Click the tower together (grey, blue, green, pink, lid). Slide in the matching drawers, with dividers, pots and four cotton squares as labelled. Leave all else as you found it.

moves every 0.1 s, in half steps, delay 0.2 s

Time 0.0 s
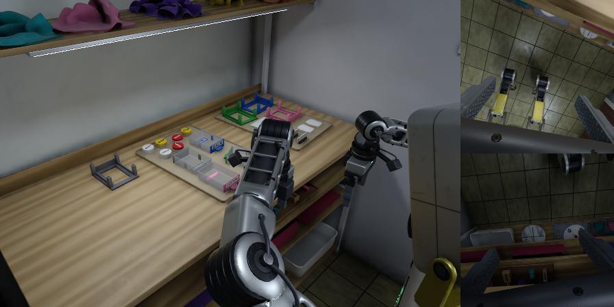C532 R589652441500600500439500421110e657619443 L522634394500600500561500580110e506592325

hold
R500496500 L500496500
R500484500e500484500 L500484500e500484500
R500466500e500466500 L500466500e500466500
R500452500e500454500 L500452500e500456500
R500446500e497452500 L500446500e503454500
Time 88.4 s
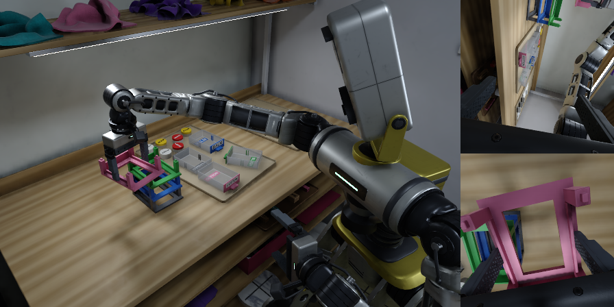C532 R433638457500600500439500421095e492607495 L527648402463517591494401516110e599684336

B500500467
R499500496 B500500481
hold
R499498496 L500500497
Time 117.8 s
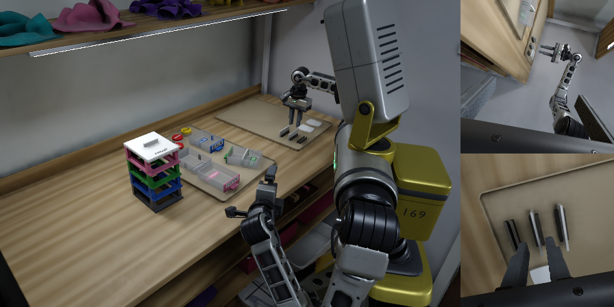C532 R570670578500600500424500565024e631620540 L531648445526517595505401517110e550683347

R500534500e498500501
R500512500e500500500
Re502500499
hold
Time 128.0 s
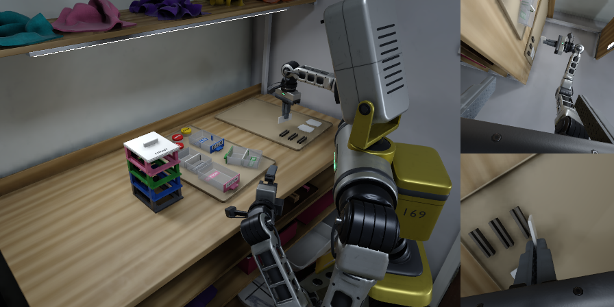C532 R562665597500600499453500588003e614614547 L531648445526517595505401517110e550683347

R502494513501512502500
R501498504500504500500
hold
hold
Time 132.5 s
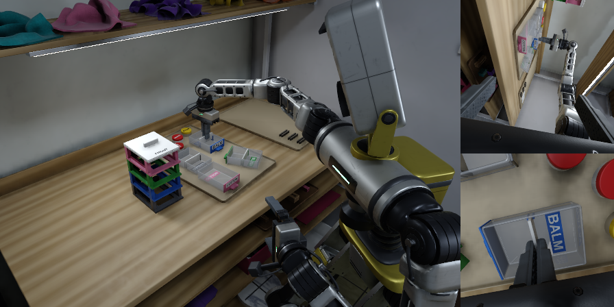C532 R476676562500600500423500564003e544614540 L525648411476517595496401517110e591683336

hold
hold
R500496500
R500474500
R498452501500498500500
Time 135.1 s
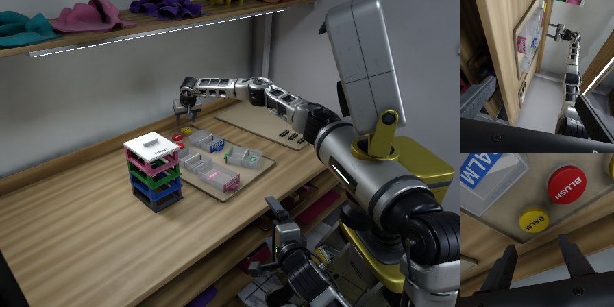C532 R452670585482588543408500462057e526612532 L525648411476517595496401517110e591683336

R500534500
R500516500
hold
hold
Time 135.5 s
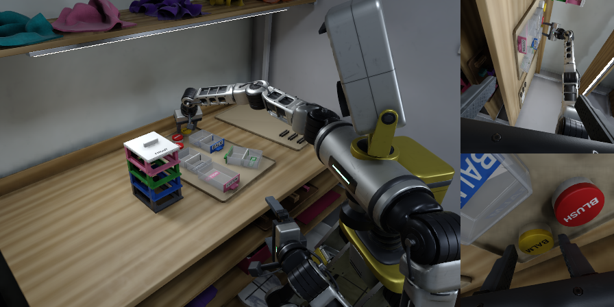C532 R451679585481588543408499461057e525615531 L525648411476517595496401517110e591683336

hold
R500500500500500500497
hold
R500500500500500500497
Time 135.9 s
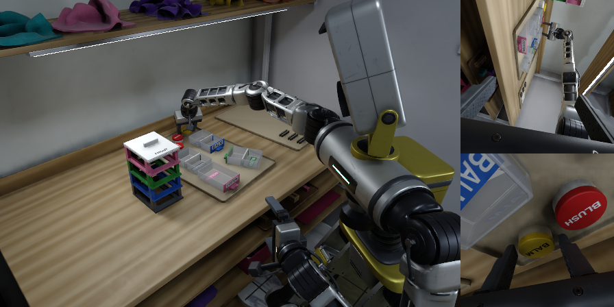C532 R452679585481588543408499461056e526615531 L525648411476517595496401517110e591683336

hold
R500500500500500500497
hold
R500500500500500500497
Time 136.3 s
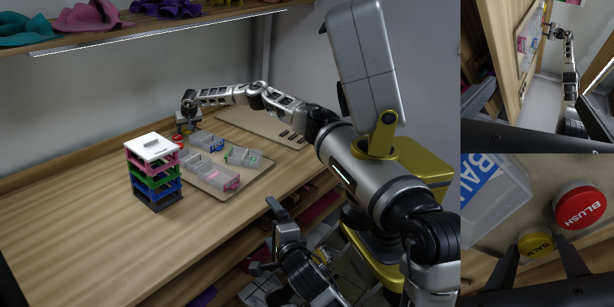C532 R452679585481588543408499461048e526615531 L525648411476517595496401517110e591683336

hold
R500500500500500500497
hold
R500496500
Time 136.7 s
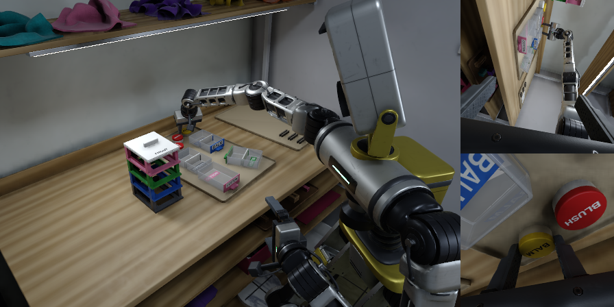C532 R452679585481588543408499461045e526615531 L525648411476517595496401517110e591683336

R500476500500500500496
R503452498500500500509
R512442486500490500500
R526448474500480500500
R543462457499466498500
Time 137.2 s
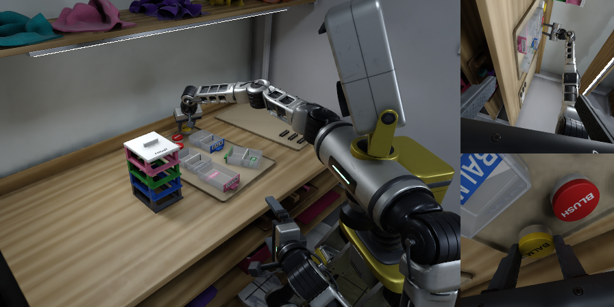C532 R452674585481588543408499461045e527613532 L525648411476517595496401517110e591683336

R557476442499454498500
R559482438500452500500
R554484445500456500500
R537490459500468500500
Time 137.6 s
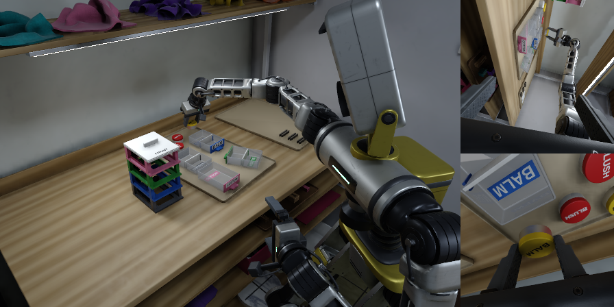C532 R462665574470588536422500437045e552615542 L525648411476517596496401517110e591683336

R519496479499484498500
hold
hold
hold
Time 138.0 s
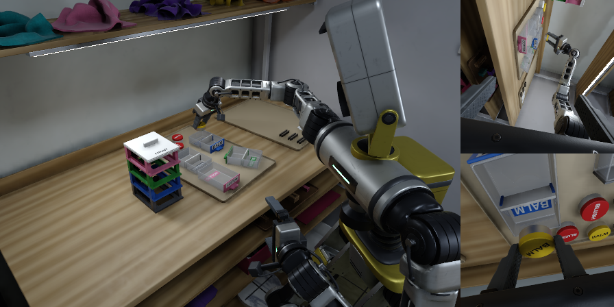C532 R469663567464588530436500423045e560617543 L525648411476517595496401517110e591683336

R500502500
R500512500e502510499
R500526500
R500544500
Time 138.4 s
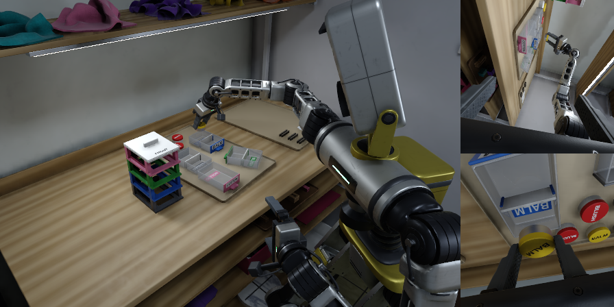C532 R469664567464588530436500423045e560618543 L525648411476517595496401517110e591683336

R500558500499498498500
R500558500
R501548502
R503528500
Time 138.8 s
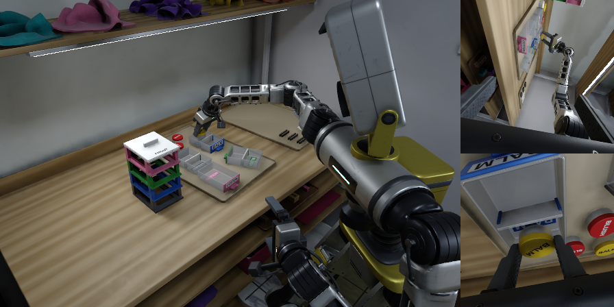C532 R468675567464589529436500423045e559618543 L525648411476517595496402517110e591683336

hold
R499502498
hold
R500502500
hold
R500502500499500498510
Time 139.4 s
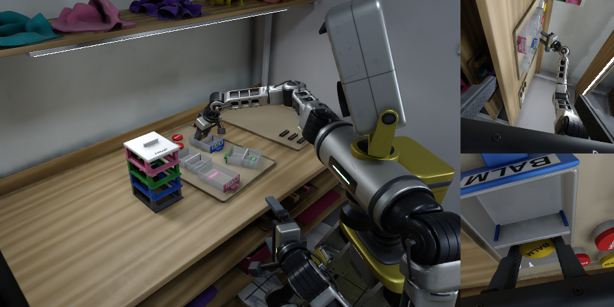C532 R469678567464589529436500423045e559618543 L525648411476517595496401517110e591683336

R500502500499500498505
hold
hold
R500494500
R500472500
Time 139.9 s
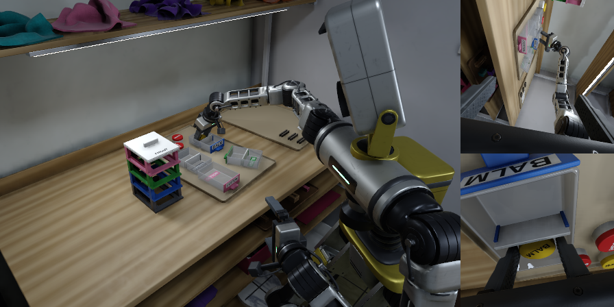C532 R469679567465589529436500423050e559618543 L525648411476517595496401517110e591683336

R499450498500502500500
R490448493499514498500
R480460485498528497507
R463476475493548493500
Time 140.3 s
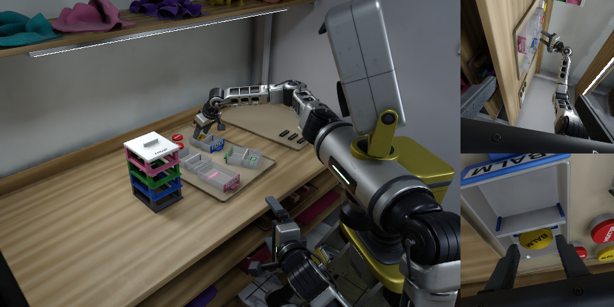C532 R468672567465589529435500424050e558617543 L525648411476517595496401517110e591683336

R450488464487568492500
R442492456484580492500
R439490452483584493500e374468443
R444492456485576496500e387474438
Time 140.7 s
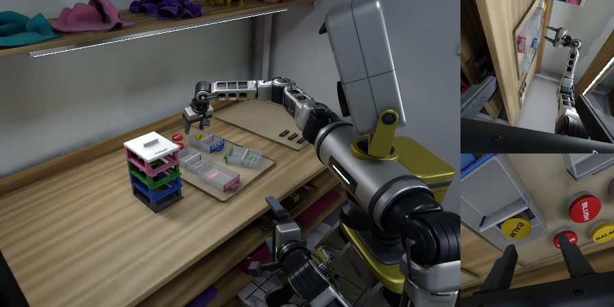C532 R460667561483593533410499456057e538612538 L525648411476517595496401517110e591683336

R453492462489564498500e407484438
R470496475492542499500e442490453
R482496486496522501500e472494474
R493498497498510501500e490502490
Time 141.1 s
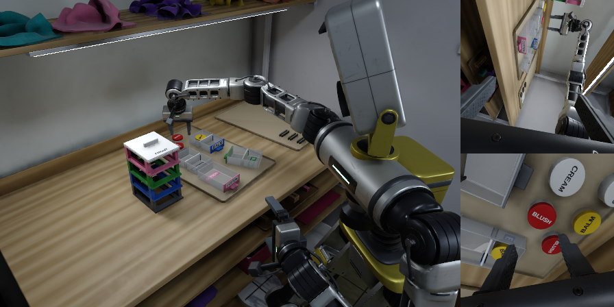C532 R449665552502596527400501506057e518608525 L525648411476517595496401517110e591683336

R497500500
hold
R500500500
hold
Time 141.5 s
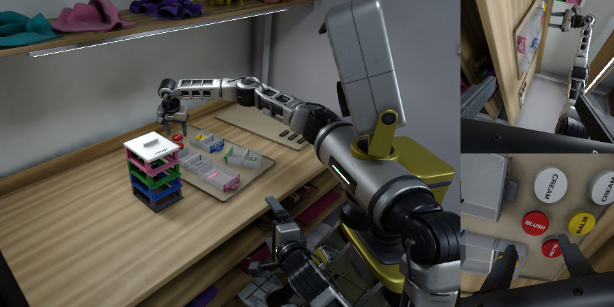C532 R447665551504597526401500513057e516608524 L525648411476517595496402517110e591683336

hold
hold
hold
R501500502
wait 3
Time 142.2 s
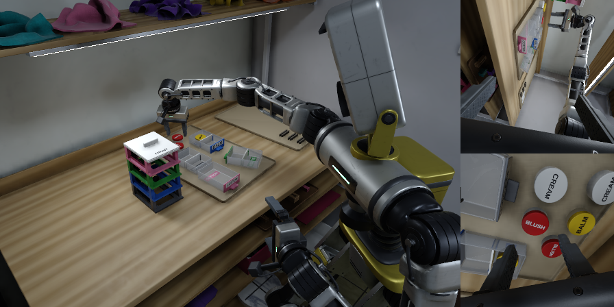C532 R448665551504597526401500513057e516608524 L525648411476517595496401517110e591683336

R500520500
R500540500
R500554500
R498556501
R500548500
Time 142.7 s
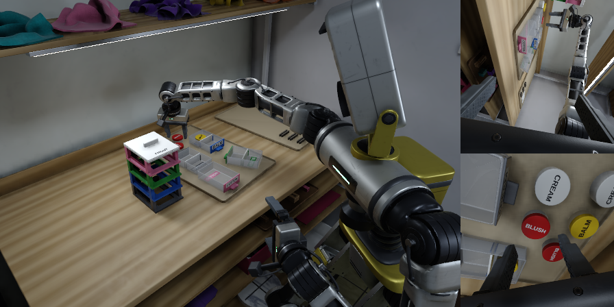C532 R448671551504597526401500513057e516611524 L525648411476517595496401517110e591683336

R499534498500498503500
R499518498
R500506500500500500500
hold
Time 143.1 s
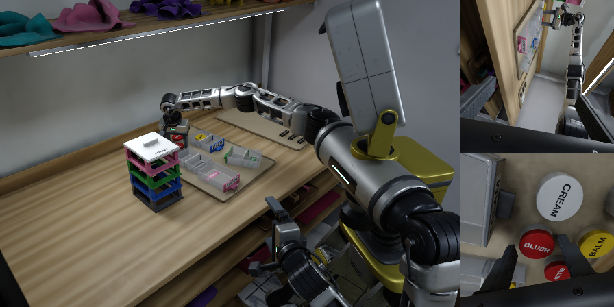C532 R447680551503597526401499512057e516613524 L525648411476517595496401517110e591683336

hold
R500500500500500500497
R500500500500500500496
hold
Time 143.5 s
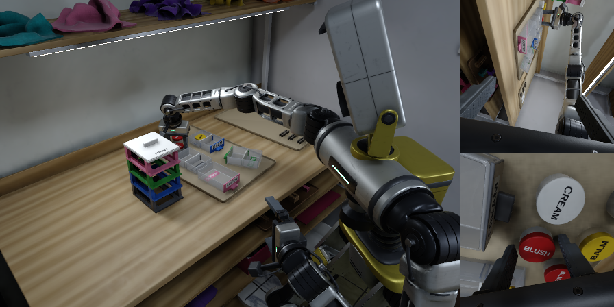C532 R447680551503597526401500513057e515614523 L525648411476517595496401517110e591683336

R500500500500500500497
hold
R500500500500500500497
hold
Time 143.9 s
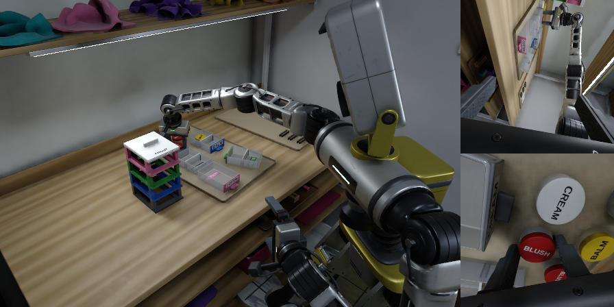C532 R447680551503597526401500512050e515614523 L525648411476517595496401517110e591683336

R500500500500500500497
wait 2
R500498500
R500484500
R501466502
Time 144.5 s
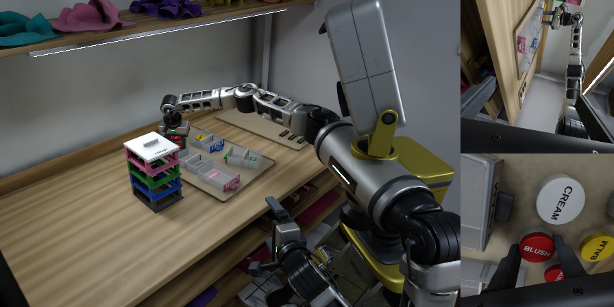C532 R447680551503597526401500512046e515614523 L525648411476517595496401517110e591683336

R503438500500502500500
R509420499500506500500
R529428492500522500500
R551452486500542500500
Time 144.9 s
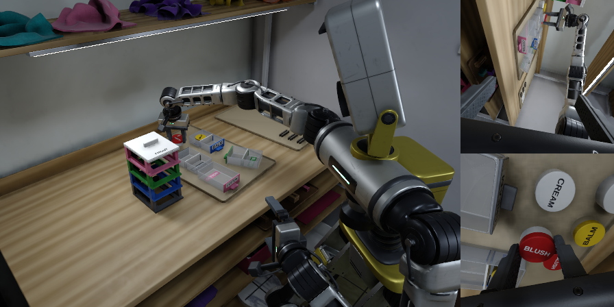C532 R448668551503597526401500514046e517609525 L525648411476517595496401517110e591683336

R578478479500564500500
R598496472499578498500
R608506470499586498500
R610506469499590498500
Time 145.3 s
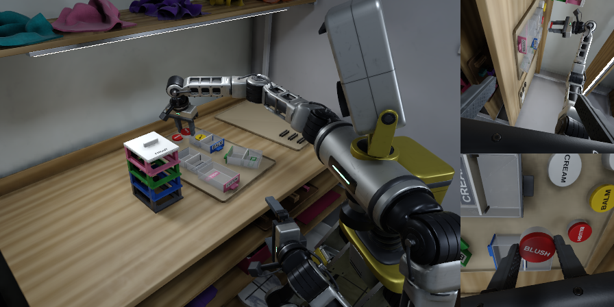C532 R461662548511597523412499548046e525608530 L525648411476517595496401517110e591683336

R609506467499590498500
R608506465499590498500
R608506465499590498500e591532521
R603506466499588498500
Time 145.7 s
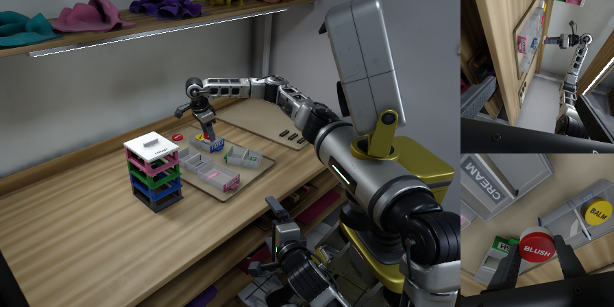C532 R487663540524597509467499594046e545613540 L525648411476517595496401517110e591683336

R588506469497576500500
R569504476499560498500e572512505
R543502484499536498500e548498503
R520502493499518498500e526492502
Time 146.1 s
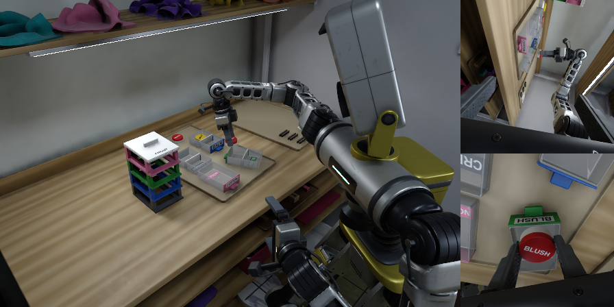C532 R506664534525597495522500598046e563619543 L525648411476517595496401517110e591683336

R506502498
R502500499
hold
hold
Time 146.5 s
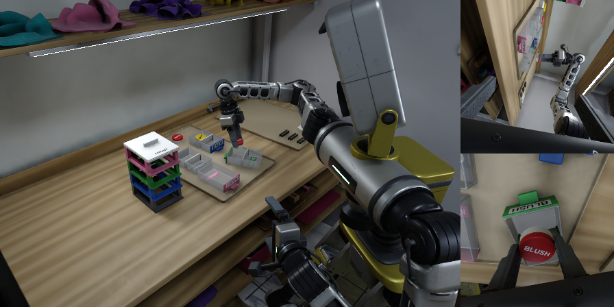C532 R508664533525597492529500596046e566618543 L525648411476517595496401517110e591683336

hold
R500510500
R500526500
R500546500e508486501
R500558500501500502500
R500556500
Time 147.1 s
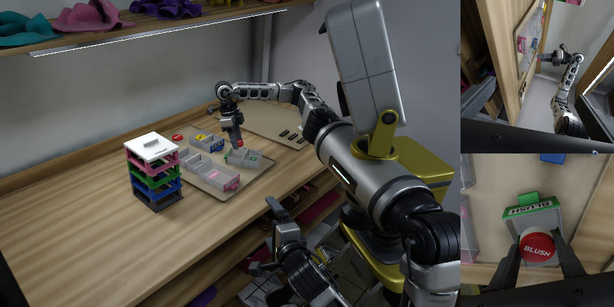C532 R508668533525597492529500596046e567617543 L525648411476517595496401517110e591683336

R500546500
R500526500
hold
hold
